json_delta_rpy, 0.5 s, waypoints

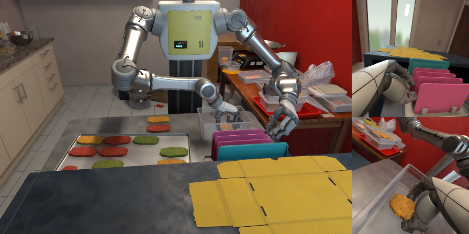R 459 151 20, 0 3 -100, -4 100 3, 58, tips 12 10 134, 26 84 136, 7 84 136, -11 46 62. L 665 254 117, 28 -68 -68, -96 -21 -19, 15, tips 16 -35 134, 26 -66 135, 6 -66 136, -11 -43 71. Base. Camera 1420 -132 614, -87 4 -48, 5 100 -1

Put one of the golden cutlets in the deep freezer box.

{"right": {"position": {"x": 0.0, "y": -0.4, "z": 1.2}, "rotation": {"roll": 1.2, "pitch": 0.2, "yaw": -0.2}, "grip": 0.65, "thumb": {"thumb_x": 0.0, "thumb_y": -3.3, "thumb_z": 0.0}, "index": {"index_x": 0.0, "index_y": 8.1, "index_z": 0.0}, "middle": {"middle_x": 0.0, "middle_y": 7.8, "middle_z": -0.1}, "ring": {"ring_x": 0.0, "ring_y": -1.7, "ring_z": 5.0}}, "left": {"position": {"x": -0.1, "y": -0.4, "z": 0.3}, "thumb": {"thumb_x": -0.5, "thumb_y": 0.2, "thumb_z": 0.2}, "index": {"index_x": -0.5, "index_y": -0.2, "index_z": 0.8}, "middle": {"middle_x": 0.0, "middle_y": -0.2, "middle_z": 0.1}, "ring": {"ring_x": 0.3, "ring_y": 0.1, "ring_z": 0.4}}, "base": {"forward": -0.1, "left": -0.2, "turn_left": 0.0}}
